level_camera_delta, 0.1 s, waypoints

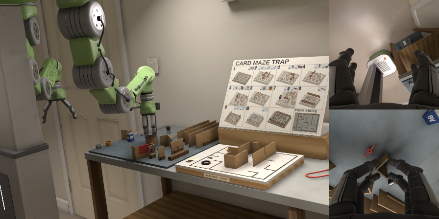R -103 398 1626, 0 100 -1, 1 1 100, 18, tips 19 -18 146, 18 16 147, -18 17 146, -18 -17 146. L -557 325 1834, 0 100 0, 97 0 23, 126, tips 18 74 147, 18 -74 147, -18 -74 147, -18 74 147. Base. Camera 462, -2 18 98, 99 10 0

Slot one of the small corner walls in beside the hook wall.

R501508501501499500486t500507501i500492500m500492500r500509501 L500500500500500500500 B501500500
